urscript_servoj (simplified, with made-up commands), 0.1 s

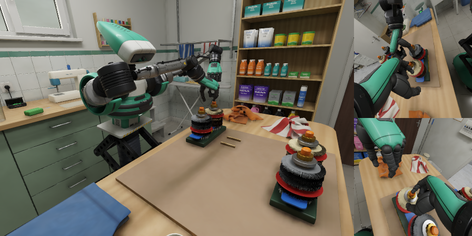R joints 118 27 -90 105 87 -57 60, 463 107 194, -13 28 -95, 86 50 3, 19, tips 15 22 124, 15 70 125, 6 43 74, -10 40 66, -22 39 59. L joints 128 72 -94 108 128 -79 -35, 431 220 228, 0 0 -100, -26 96 0, 28, tips 15 -17 124, 15 -76 125, 6 -44 74, -10 -41 66, -22 -39 60. Torso joints 216. Base. Camera 734 -709 413, -46 82 -35, 88 48 -3
right: servoj([2.0600, 0.4671, -1.5739, 1.8268, 1.5257, -0.9921, 1.0449])
right: rq_move(204)
right: set_thumb([0.015, 0.022, 0.124])
right: set_index([0.015, 0.070, 0.125])
right: set_middle([0.006, 0.043, 0.074])
right: set_ring([-0.010, 0.040, 0.066])
right: set_little([-0.022, 0.039, 0.059])
left: servoj([2.2266, 1.2605, -1.6390, 1.8764, 2.2273, -1.3832, -0.6149])
left: rq_move(181)
left: set_thumb([0.015, -0.017, 0.124])
left: set_index([0.015, -0.076, 0.125])
left: set_middle([0.006, -0.044, 0.074])
left: set_ring([-0.010, -0.041, 0.066])
left: set_little([-0.022, -0.039, 0.060])
set_torso([0.216])
set_base([0.000, 0.000, 0.0000])

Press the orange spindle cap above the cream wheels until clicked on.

right: servoj([2.0610, 0.4920, -1.5608, 1.8280, 1.5592, -1.0174, 1.0100])
right: rq_move(141)
right: set_thumb([0.015, 0.007, 0.124])
right: set_index([0.014, 0.094, 0.125])
right: set_little([-0.021, 0.039, 0.059])
left: servoj([2.2276, 1.2580, -1.6384, 1.8741, 2.2276, -1.3840, -0.6142])
left: rq_move(180)
left: set_middle([0.006, -0.044, 0.073])
left: set_little([-0.021, -0.039, 0.060])
